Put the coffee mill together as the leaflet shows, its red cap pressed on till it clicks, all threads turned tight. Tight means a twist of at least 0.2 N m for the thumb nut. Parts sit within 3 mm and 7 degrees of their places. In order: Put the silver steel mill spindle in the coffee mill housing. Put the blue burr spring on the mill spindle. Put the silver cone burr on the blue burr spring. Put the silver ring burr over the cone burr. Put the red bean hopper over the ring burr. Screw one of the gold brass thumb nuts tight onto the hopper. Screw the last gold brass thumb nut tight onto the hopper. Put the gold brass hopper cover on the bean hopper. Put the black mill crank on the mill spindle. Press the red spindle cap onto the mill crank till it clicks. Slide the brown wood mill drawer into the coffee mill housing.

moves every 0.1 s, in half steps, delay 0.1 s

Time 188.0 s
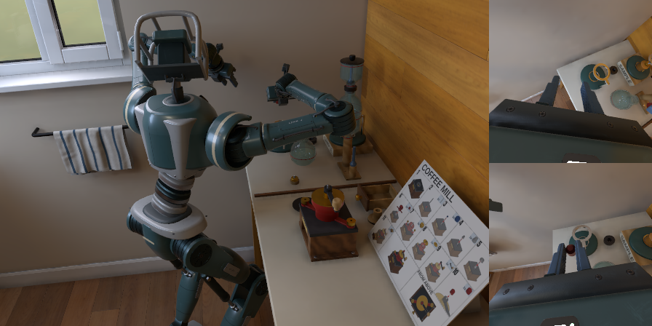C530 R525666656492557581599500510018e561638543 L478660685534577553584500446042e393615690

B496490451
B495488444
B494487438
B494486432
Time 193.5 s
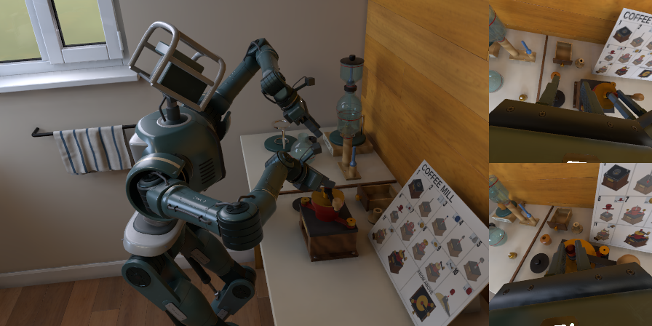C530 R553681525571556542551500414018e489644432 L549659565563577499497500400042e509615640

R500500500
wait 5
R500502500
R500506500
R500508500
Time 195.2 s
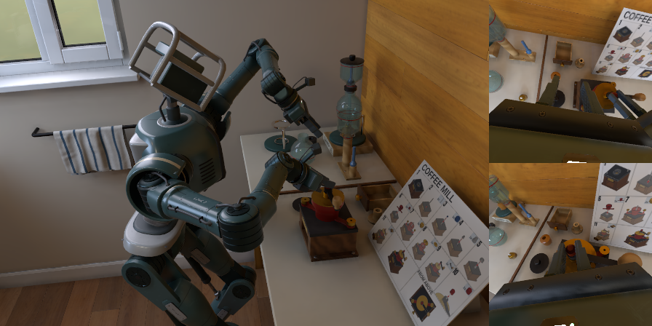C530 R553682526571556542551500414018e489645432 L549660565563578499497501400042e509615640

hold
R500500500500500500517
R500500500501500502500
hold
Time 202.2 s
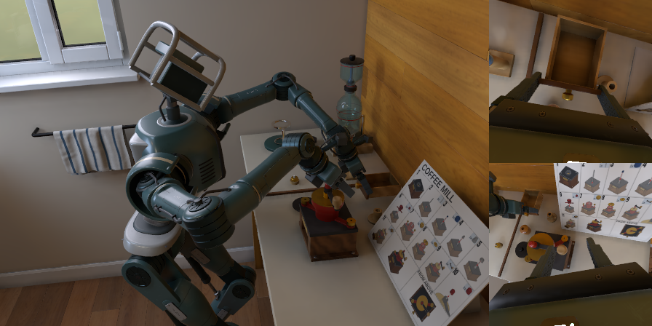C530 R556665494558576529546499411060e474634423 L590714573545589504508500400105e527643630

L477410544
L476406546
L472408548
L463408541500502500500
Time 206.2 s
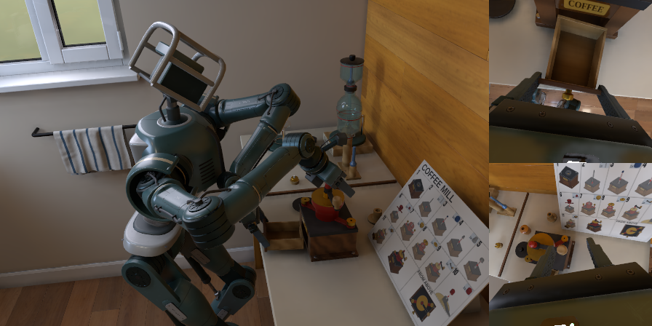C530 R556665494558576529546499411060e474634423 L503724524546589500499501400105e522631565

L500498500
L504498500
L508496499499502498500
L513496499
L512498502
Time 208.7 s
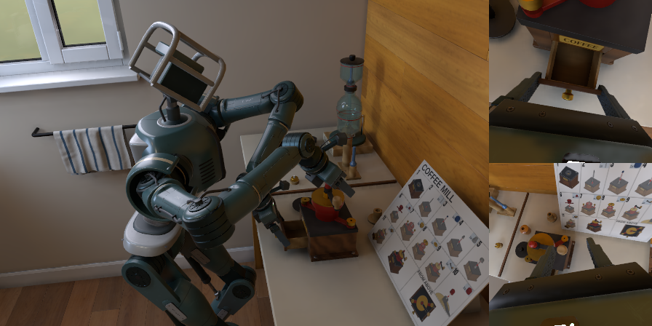C530 R556665494558576529546499411060e474634423 L518724523546589505507501400105e525631572

L540500503
L535500501
L529500501
L522502502e500494504
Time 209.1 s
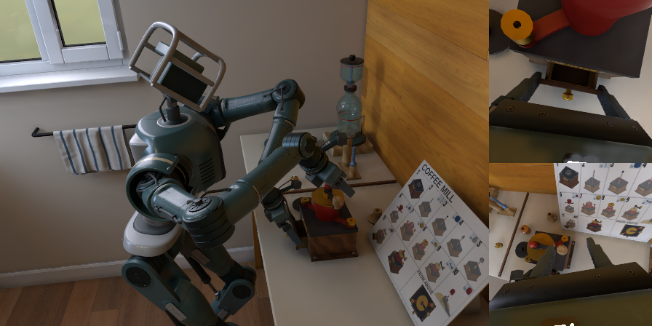C530 R556665494558576529546499411060e474634423 L527724524546589505507501400105e527632577

L514502503e498494501
Le500498500
L500498500
hold
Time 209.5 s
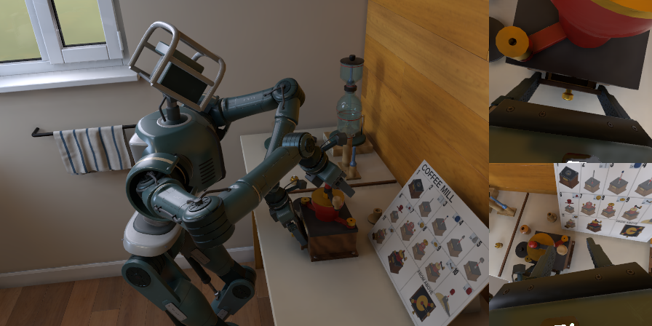C530 R556665494558576529546499411060e474634423 L530725524546589505507501400105e527631578

hold
hold
L500500500500500500510
hold
hold
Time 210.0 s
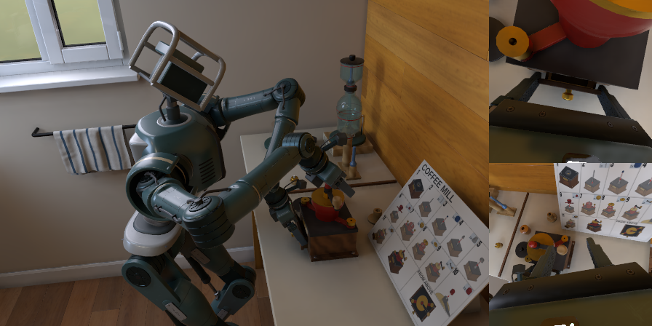C530 R556665494558576529546499411060e474634423 L530725524546589505507501400110e527631578

hold
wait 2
L487500499
L473500498
L469500497
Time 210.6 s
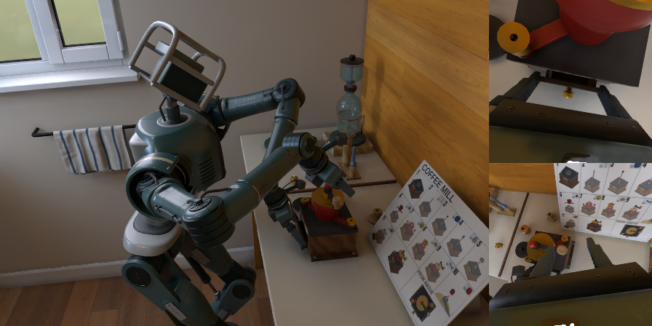C530 R556665494558576529546499411060e474634423 L527725524546589505507501400110e527631576

L473500498
L484500498
L496500500500500500474
L504500500
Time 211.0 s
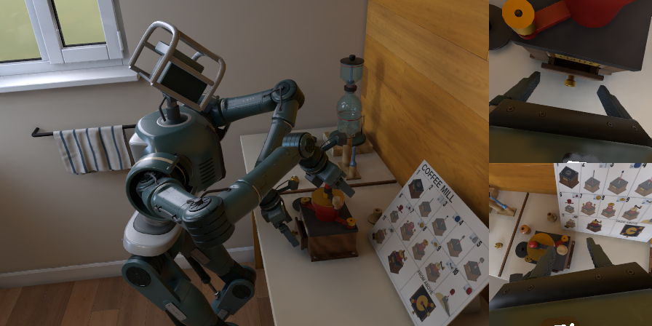C530 R556665494558576529546499411060e474634423 L523725523546589504507501400110e526631575

L512500502
L515500500
L515500500
L516500502
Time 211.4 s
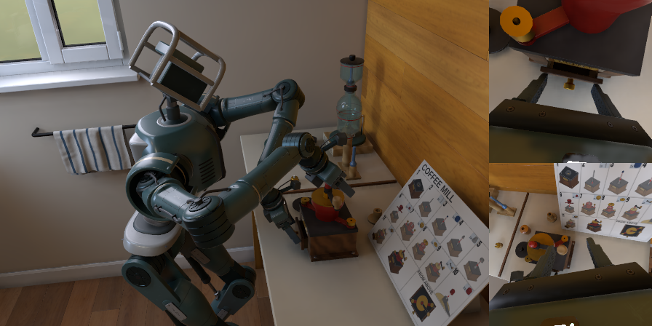C530 R556665494558576529546499411060e474634423 L526725523546589504507501400084e527631576

L516500502
L515500500
L513500501
L512500502
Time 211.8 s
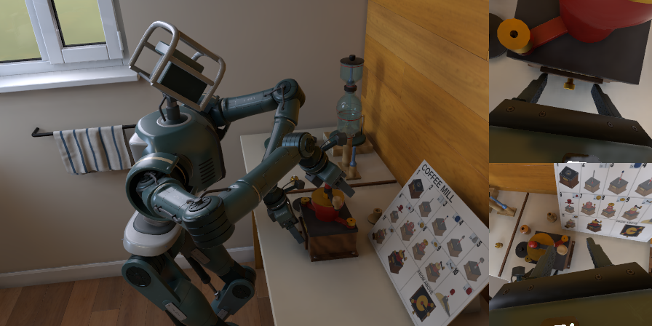C530 R555665494558576529546499411060e474634423 L528725524545589505508501400084e527632577

hold
hold
L489488500
L468474500501500497506
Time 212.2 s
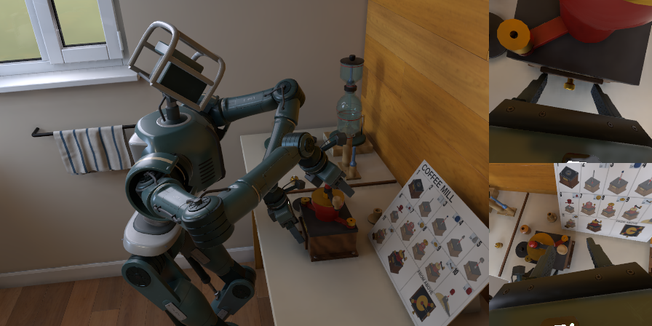C530 R555665494558576529546499411060e474634423 L528725524545589505508501400084e528632578

L455462507
L463448519e486458514
L478438537e489448541
L490432551e490448562
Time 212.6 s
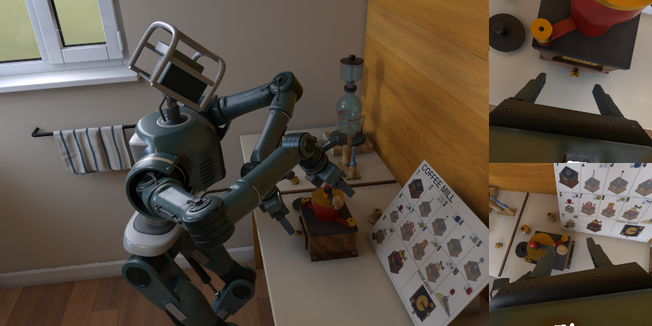C530 R556665494558576529546499411060e474634423 L521715527546589505508501400090e525626578

L494430554
L495434552
L497448540
L499464529
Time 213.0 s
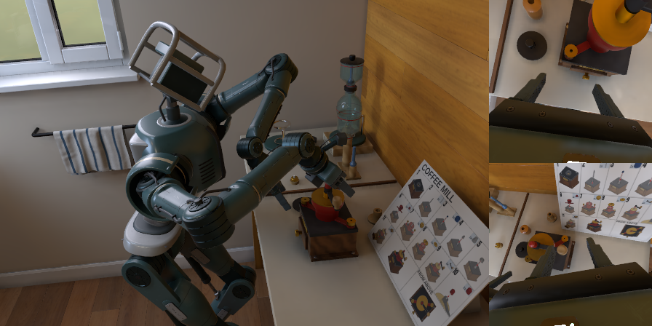C530 R556665494558576529546499411060e474634423 L519701538546589505508501400090e523616592

L500480515
hold
hold
hold
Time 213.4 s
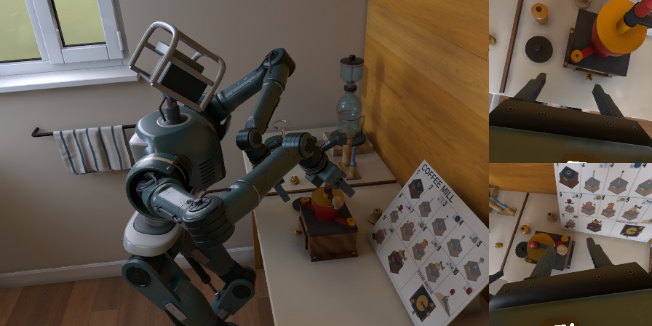C530 R556665494558576529546499411060e474634423 L519697541546589505508502400090e522613598

R493498481500500500530
R482494460
R468490437
R461488425
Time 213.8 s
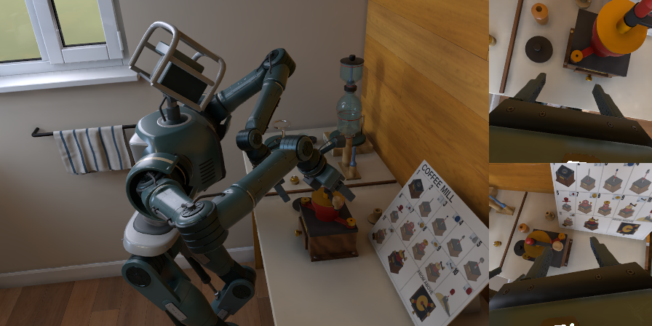C530 R553665488558576529546499411077e470635421 L519697541546589505508502400090e522613598

R462488421
R463490424
R471492438
R478496457
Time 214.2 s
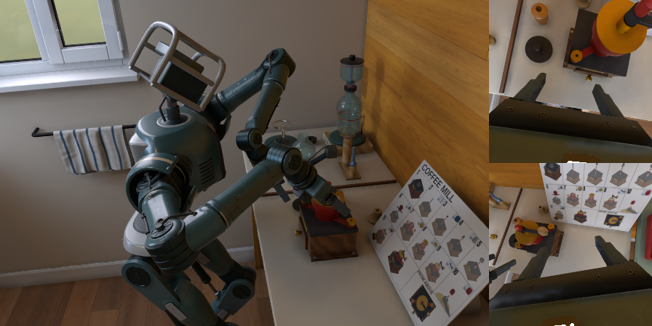C530 R545662472558576529546499411090e456640414 L519697541546589505508502400090e522613598

R489498478
hold
hold
hold
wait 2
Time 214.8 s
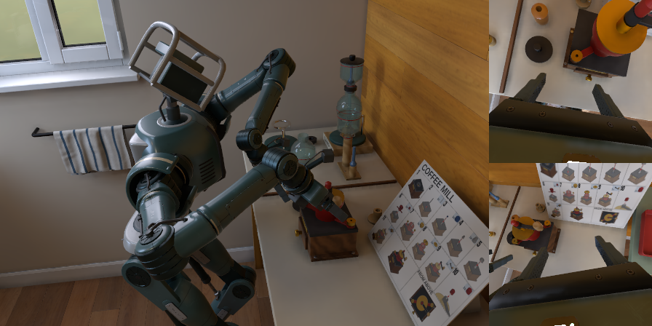C530 R543662468558576529546499411090e451642412 L519697541546589505508502400090e522613598

hold
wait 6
R499500498
hold
hold
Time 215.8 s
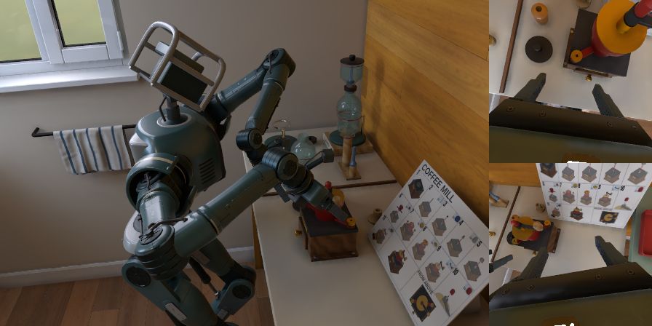C530 R543662468558576529546499411090e451642412 L519697541546589505508502400090e522613598

done
